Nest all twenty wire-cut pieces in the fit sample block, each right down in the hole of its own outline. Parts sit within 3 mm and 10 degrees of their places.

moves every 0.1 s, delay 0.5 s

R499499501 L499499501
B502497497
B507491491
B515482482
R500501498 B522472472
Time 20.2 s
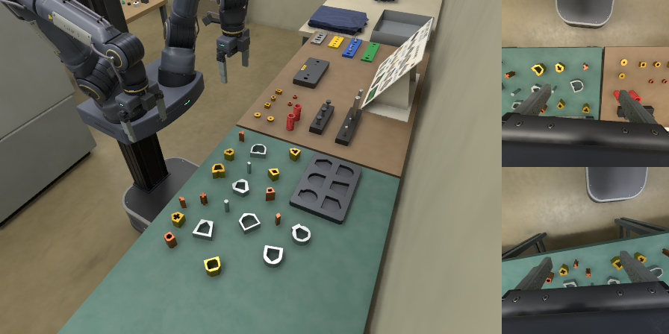C547 R425645424500600500553500585110e359556454 L486631478500600500553500585110e457558549

B528463464
L499500498 B532457457
B535452453
B538448449
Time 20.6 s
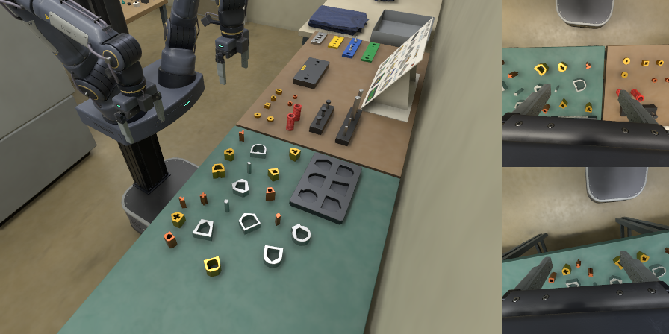C547 R424645421500600500555500584110e358556452 L486631473500600500555500584110e457558546

B539447447
B539447447
B537449450
B535452453
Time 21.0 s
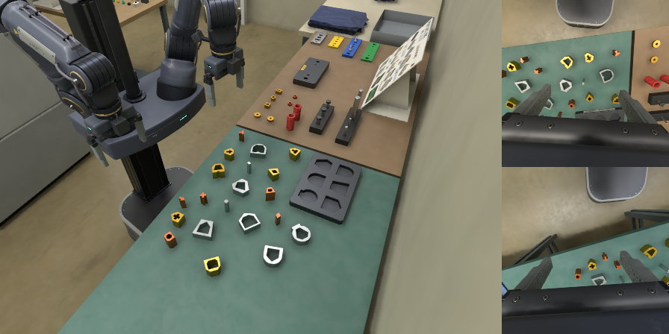C547 R413645397500600500564500577110e352556437 L480632441500600500564500577110e460558520

B530460460
B526467467
B519476476
B513484484
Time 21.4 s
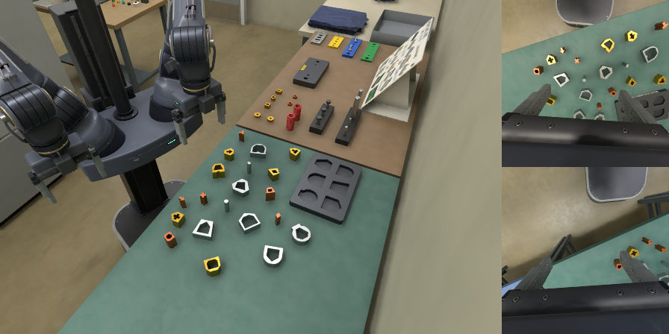C547 R393645366500600500575500566110e339556416 L466632400500600500575500566110e458558482

hold
hold
hold
hold
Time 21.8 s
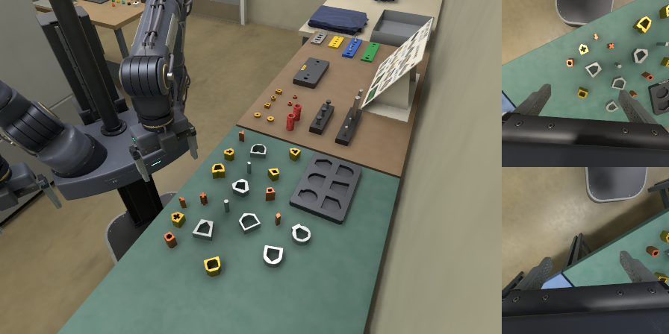C547 R375645346500600500582500557110e327556400 L452631371500600500582500557110e453558451

hold
hold
hold
hold
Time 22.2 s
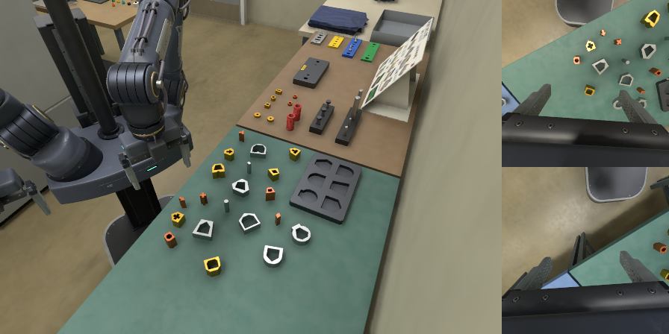C547 R372645344500600500583500555110e323556397 L450631367500600500583500555110e451558444

L501503502
L503508506500499500460
L511515519500495500460
L520520533500491500460
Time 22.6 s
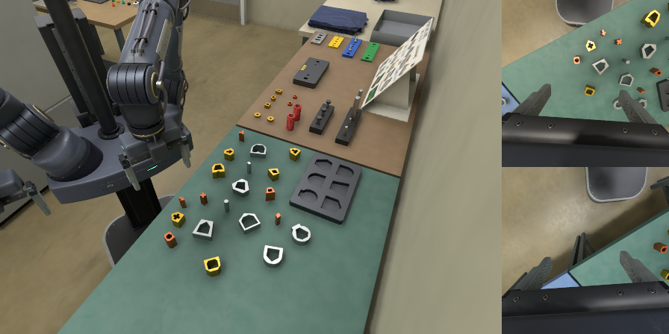C547 R372645343500600500583500555110e324556397 L450631367500600500583500555110e451558444

L528526546500488500500
L533530554500487500471
L534533555500486500500
L535535556500485500500
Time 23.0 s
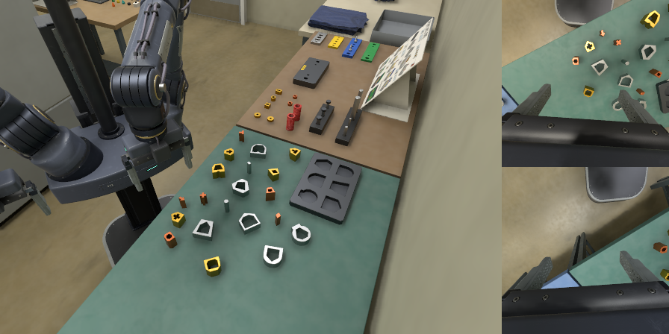C547 R372645343500600500583500555110e324556397 L451634368500600500583500556110e452558444

L535537557500485500500
L534536556500486500500
L534536556500486499500
L533534555500486499500
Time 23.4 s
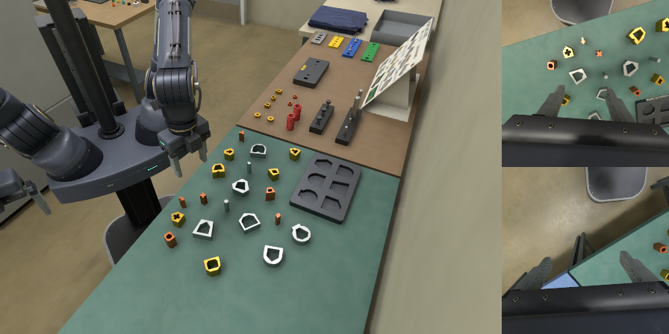C547 R372645343500600500583500555110e324556397 L463646388500600500571500570066e455556457

L534533556500485500500
L535532556500485500500
L534529556501486499500
L533526554501486499500
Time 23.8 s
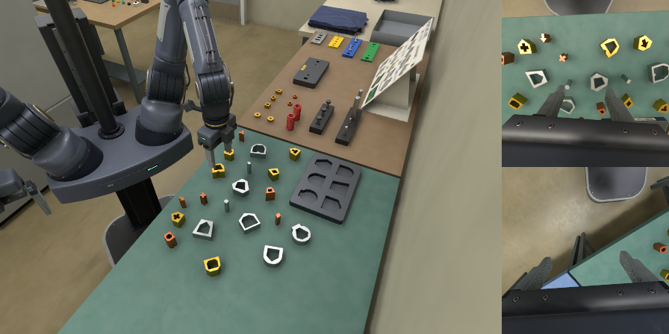C547 R372645343500600500583500555110e324556397 L479662412499600500554501584066e458555470

L528522546500488500500
L524520538500490500500
L514517522501494499500
L506515510
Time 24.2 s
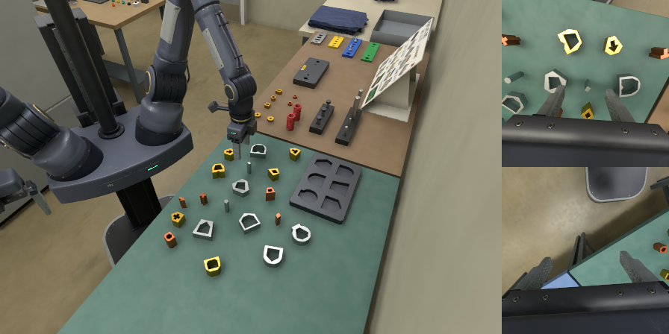C547 R372645343500600500583500555110e324556397 L494677437499600499534501594066e461557473

L501510502
L500507501
L499505500
L499503500
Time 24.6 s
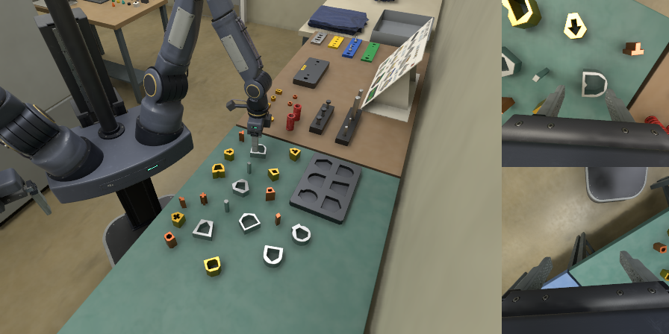C547 R373645343500600500583500555110e324556397 L505687455499600500518500598066e468560471

L499501500
hold
L499500501
hold
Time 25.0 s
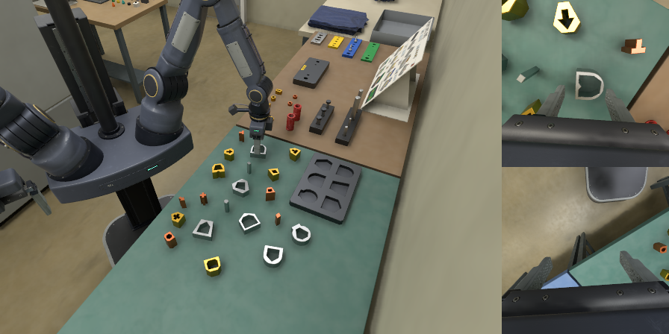C547 R372645343500600500583500555110e324556397 L506691456500600500517500599066e473562468

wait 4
L499499501
hold
hold
L499499501
hold
hold
L499501503499499500500
L500503505
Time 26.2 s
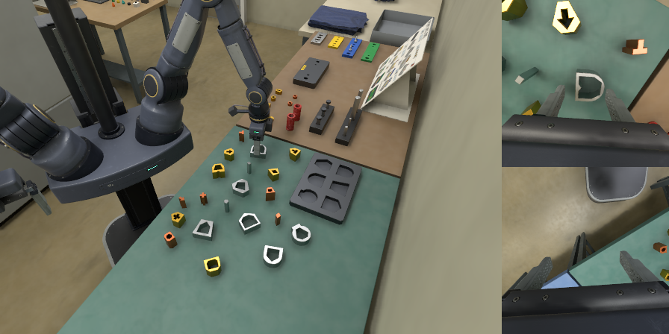C547 R373645343500600500583500555110e324556397 L506692456500600500517500599066e474563467

L500507506500499500500
L500510505
L500510503
L500508501500500500460
L500505500500500500460
L499501501500500500460
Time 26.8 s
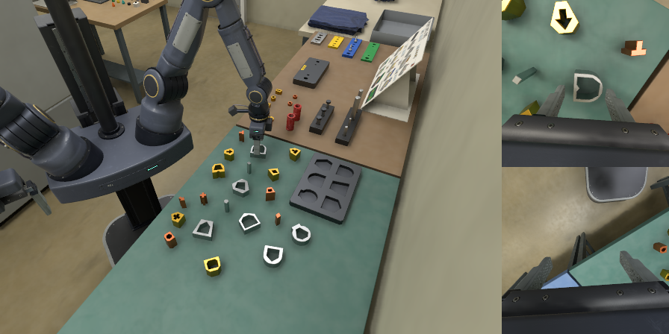C547 R372645343500600500583500555110e324556397 L506693457500600500516500599066e474563468

L499499501
L499499501500500500460
L499499500500500500490
L499497500500500500490
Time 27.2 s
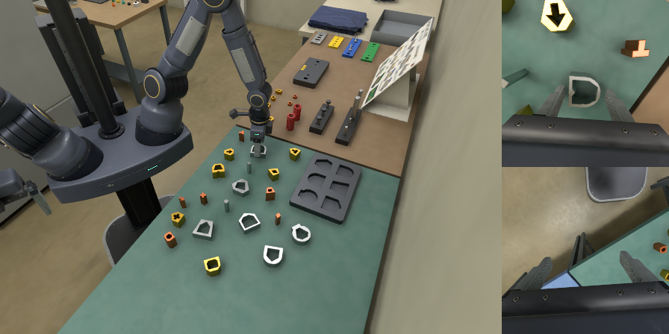C547 R373645343500600500583500555110e324556397 L506697458500600500515500599066e478566466

L500485500500499500490
L504473498499497499500
L516469488499488499500
L530474477500477500500
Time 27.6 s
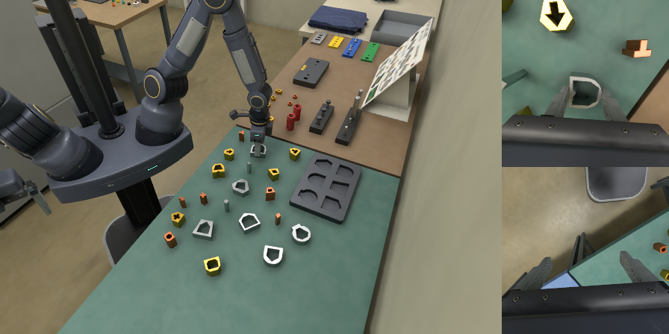C547 R373645343500600500583500555110e324556397 L506698458500600500515500599051e479566466

L542485467501468501500
L550495461500462500500
L553499459500459499500
L552500460500460499500
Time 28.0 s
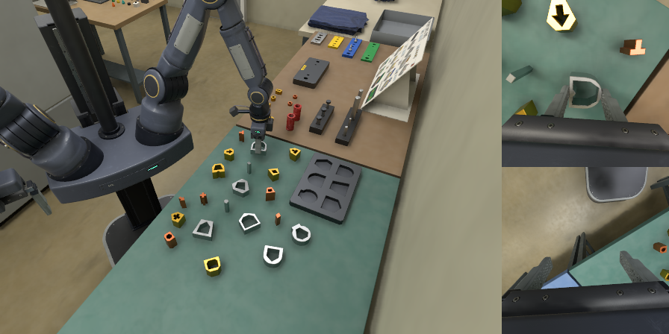C547 R373645343500600500583500555110e324556397 L507692458500600500513500599051e474563468

L550501461499461499500
L549504462499462499500
L539509470500470499500
L525511481500480499500
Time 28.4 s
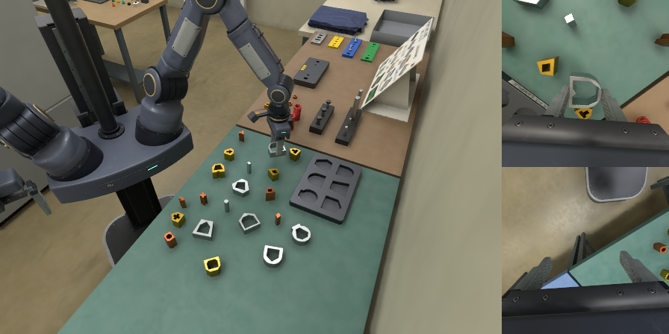C547 R373645343500600500583500555110e324556397 L524685444499600500469499595051e477565458

L513508491499489499500
L504504498499496499500
hold
L499500501
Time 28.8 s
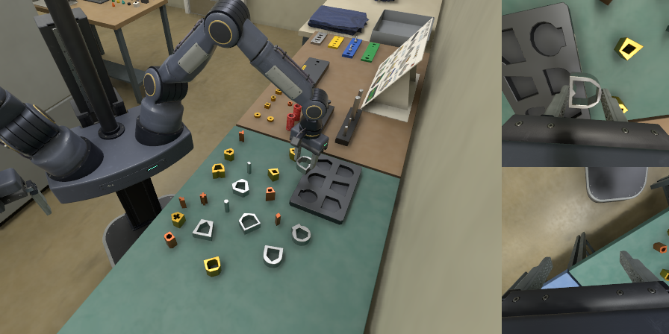C547 R373645343500600500583500555110e324556397 L546686427499600500421499562051e486579440

hold
hold
L499500500
L499501499
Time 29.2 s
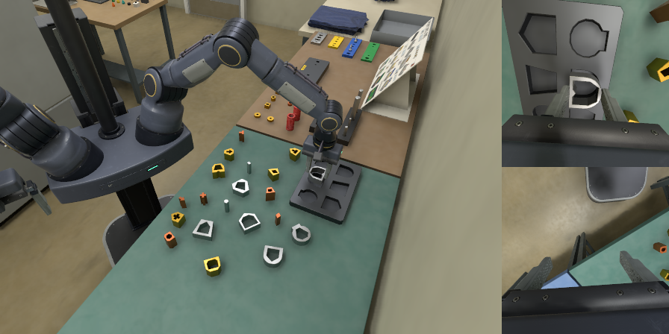C547 R373645343500600500583500555110e324556397 L553690421500600500411500545051e490586435

L500503500
L501504502
L500504502
L499503501500501500500
hold
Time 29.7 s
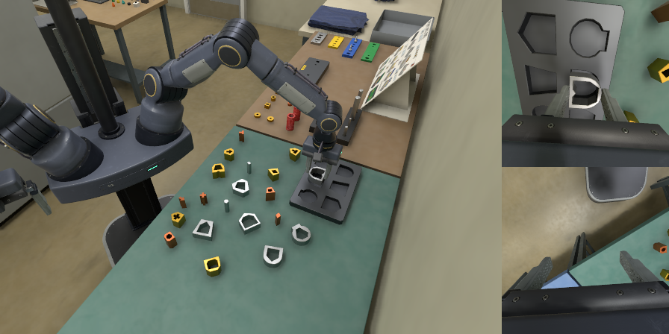C547 R373645343500600500583500555110e324556397 L553691421500600500411500545051e490587435

hold
hold
hold
L500501501
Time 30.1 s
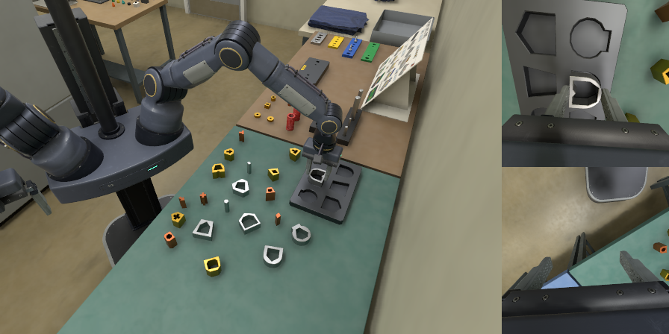C547 R372645343500600500583500555110e324556397 L553692421500600500411500545051e491588434

L499504501
L499505502
L500504502500500500510
L500501502500500500508
hold
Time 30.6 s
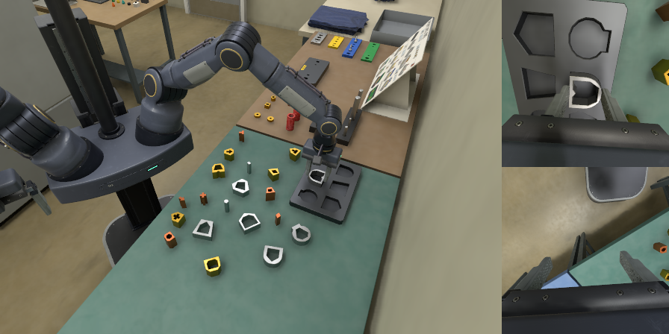C547 R372645343500600500583500555110e324556397 L553693421500600500411500546051e491588434

hold
L499500501
hold
L499497500
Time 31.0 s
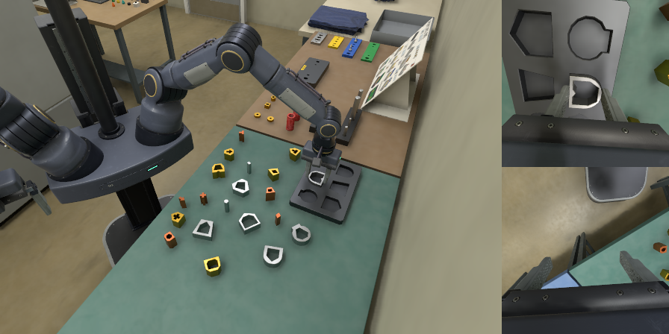C547 R373645343500600500583500555110e324556397 L553696421500600500411500546051e492589434

L498487500
L494477500500501500507
L478475498500505500500
L460478495500509500500
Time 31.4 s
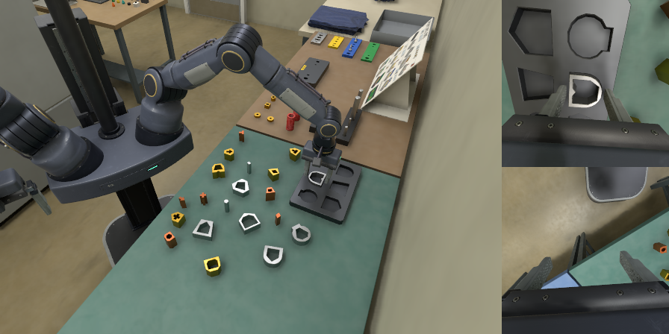C547 R373645343500600500583500555110e324556397 L553696422500600500411500546061e492589434

L442486493500512500500
L433495492501515500500
L430499492501516500500
L429500492500516500500
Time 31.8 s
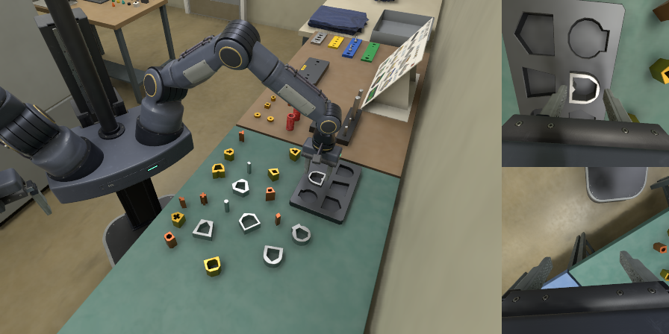C547 R373645343500600500583500555110e324556397 L552691421500600500411500546059e490586435

L430502492500515500500
L434506492500515501500
L448512494500512501500
L466516497500507501500
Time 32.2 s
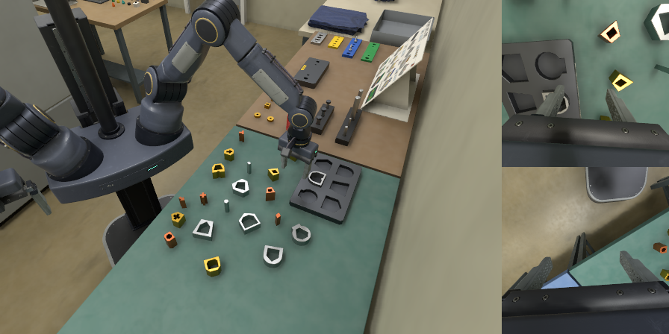C547 R372645343500600500583500555110e324556397 L530685418500600500421500561068e477572438

L482513499500504501500
L493507500
L498503500500500500500
hold
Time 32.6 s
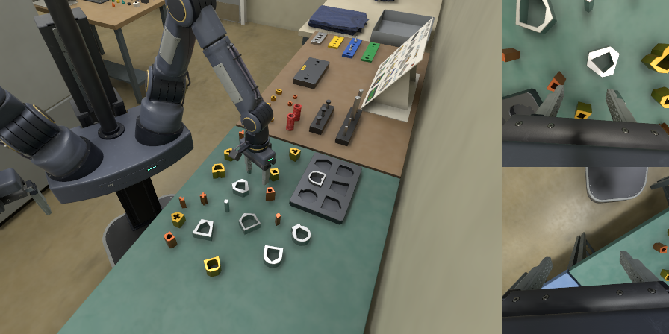C547 R372645343500600500583500555110e324556397 L500687415501600500437501578068e464563440

hold
hold
L500505501
L500511500
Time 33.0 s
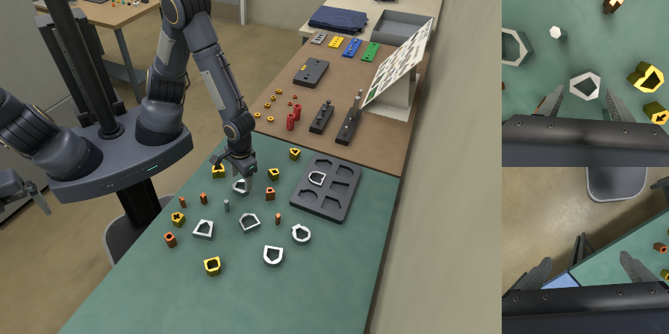C547 R372645343500600500583500555110e324556397 L491692413500600500443500582068e463564437

L500513500
L500510500500500500460
L500505501500500500460
L499501501500500500460
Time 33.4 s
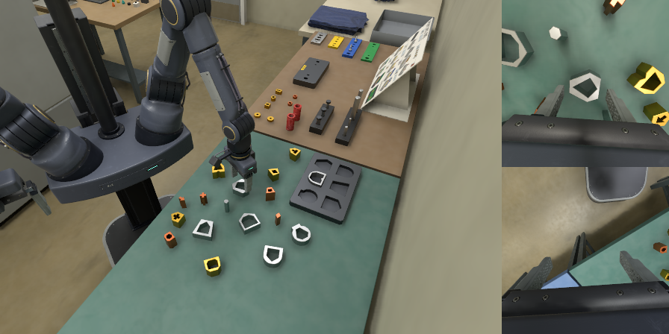C547 R372645343500600500583500555110e324556397 L491692413500600500443500582068e463564437

hold
L500499501500500500460
L500499501500500500490
L501497501499501500490
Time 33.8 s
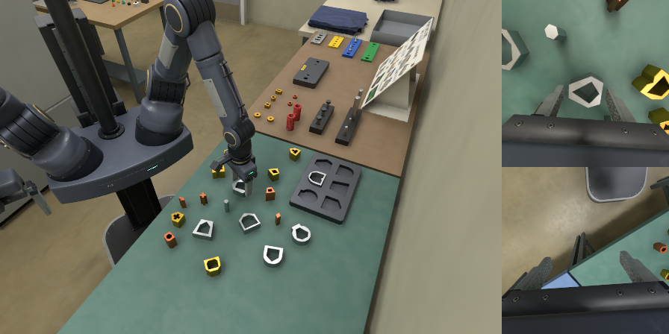C547 R372645343500600500583500555110e324556397 L491697413500600500443500582068e465567433

L505485502499505500490
L512473505500513500500
L525469510500527500500
L537474514500539500500
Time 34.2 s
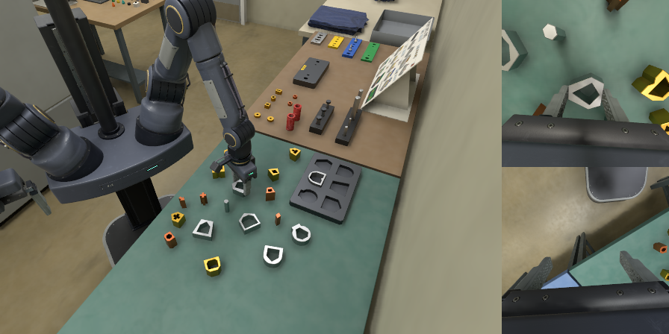C547 R372645343500600500583500555110e324556397 L491698413500600500443500582054e465568433

L543485517500546500500
L545494517500549500500
L545499517500549499500
L545499517500549499500
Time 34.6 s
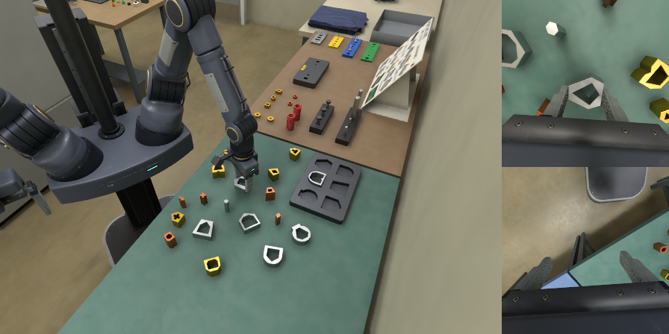C547 R372645343500600500583500555110e324556397 L494692414500600500451500587054e465565438

L544499517500549500500
L545498517500549500500
L545498517500549499500
L544499517500550499500
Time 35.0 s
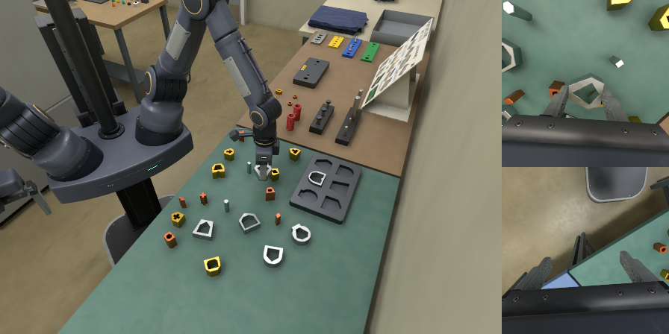C547 R372645343500600500583500555110e324556397 L511685420499600500514500599054e473565451

L544499517500550500500
L544499517499549500500
L541501516499545499500
L535503514500539499500
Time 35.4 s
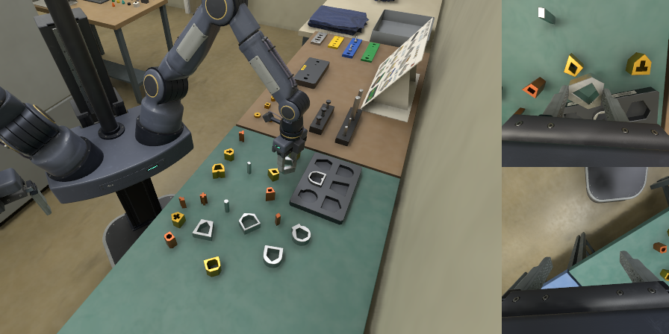C547 R373645343500600500583500555110e324556397 L531685427499600500576500565054e484571457

L522507508500526499500
L512510504500515499500
L504508502
L500504501
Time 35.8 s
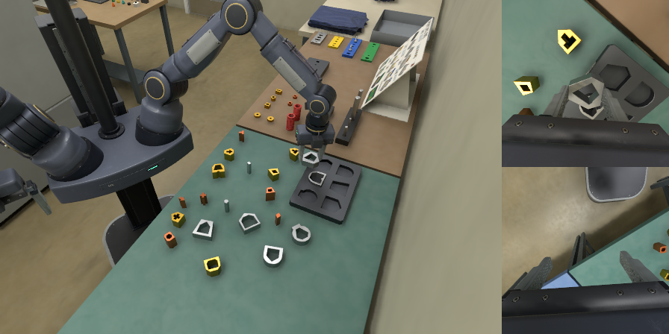C547 R373645343500600500583500555110e324556397 L550685435499600500600501497054e494580463

L499500500500500500500
hold
hold
hold
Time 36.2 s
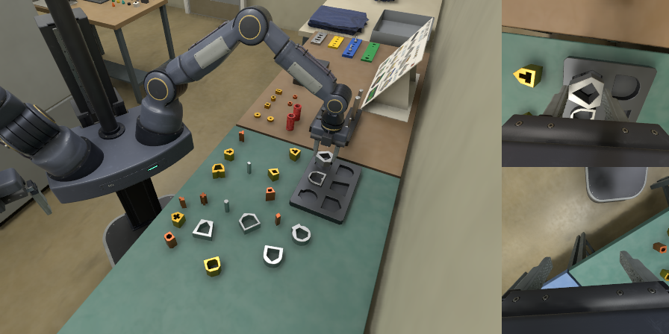C547 R373645343500600500583500555110e324556397 L562689439500600500590500456054e501589466

hold
hold
L498498500
hold
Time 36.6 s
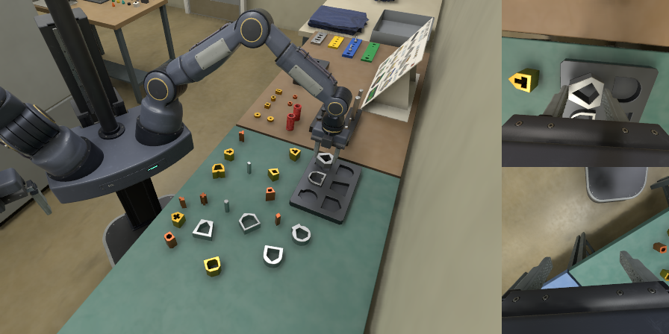C547 R373645343500600500583500555110e324556397 L562691439500600500589500455054e502590466

hold
hold
L499499500500501500500
L499501500
L499502499
L498503499
L498503499
L499502500
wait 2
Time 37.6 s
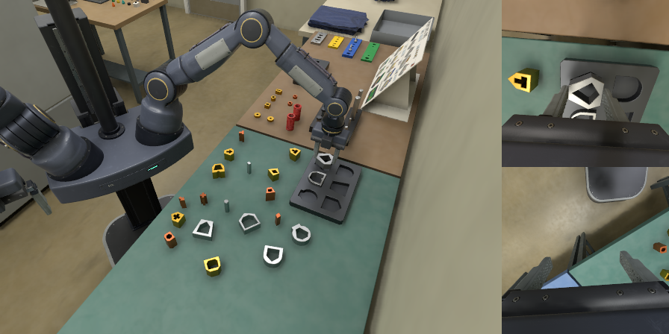C547 R373645343500600500583500555110e324556397 L562691439500600500589500454054e502590466

L499498500
hold
L499499500
L499501501
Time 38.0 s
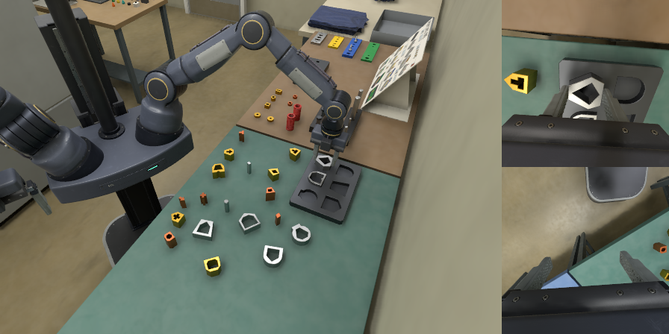C547 R373645343500600500583500555110e324556397 L562693438500600500589501454054e502591465

L499504501
L499504500
L499503500500500500510
L499501500500500500508
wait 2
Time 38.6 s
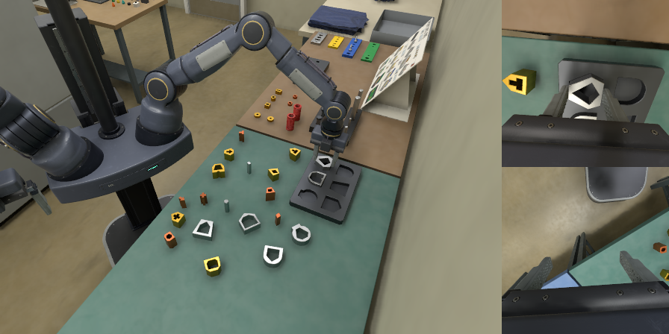C547 R373645343500600500583500555110e324556397 L562694438500600500589500454054e503591465

L499497501
L498484501
L493472500500499500494
L477469498500496499500
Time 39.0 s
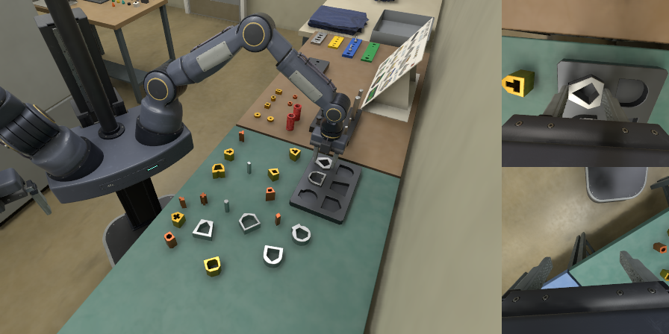C547 R373645343500600500583500555110e324556397 L562696438500600500589500454059e503592465

L459474498500493500500
L444484497500490500500
L435494497500487500500
L429499496500486500500
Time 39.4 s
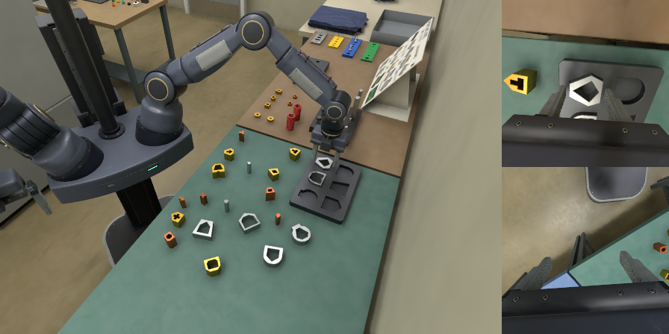C547 R373645343500600500583500555110e324556397 L562692438500600500589500454056e502591465

L431499496500487501500
L429499495500487501500
L430499496500487501500
L429499496500486501500
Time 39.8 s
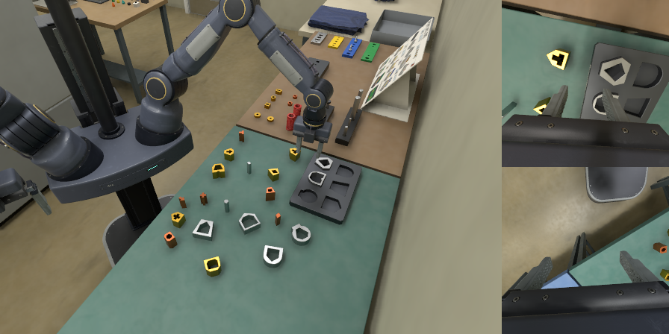C547 R373645343500600500583500555110e324556397 L543683437500600500594500466056e492577468

L432500496500487501500
L431503496500487501500
L436506496500488500500
L449512497500490500500
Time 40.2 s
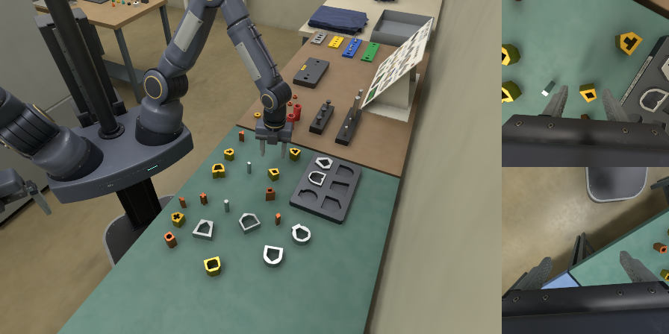C547 R373645343500600500583500555110e324556397 L513683435500600500599500485056e478565470

L466516499500493501500
L482514500500496501500
L494507500
hold
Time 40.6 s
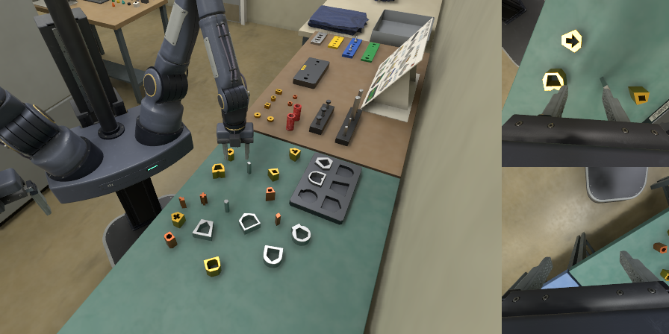C547 R372645343500600500583500555110e324556397 L483684433500600500600500504056e467559472

hold
L500500501
hold
L500501500
